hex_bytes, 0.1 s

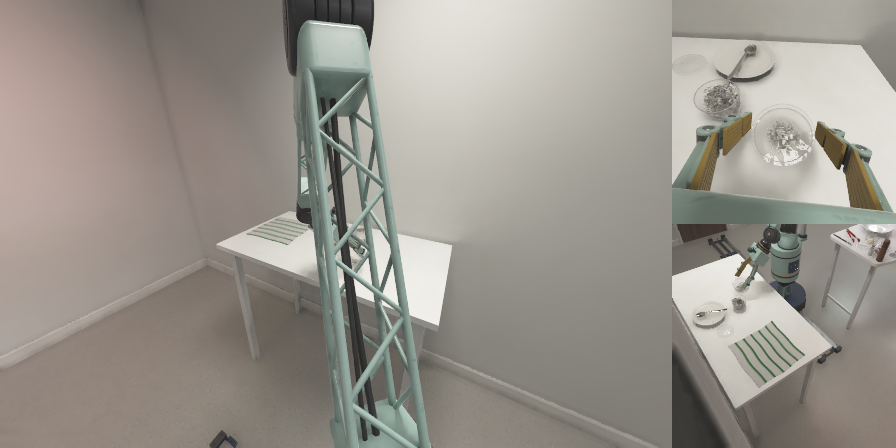R 58 488 873, 43 74 51, 76 0 -65, 123. Base. Camera 1474, 0 39 92, 100 0 0

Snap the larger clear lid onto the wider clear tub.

80081C80D82A83D8256E7800800800
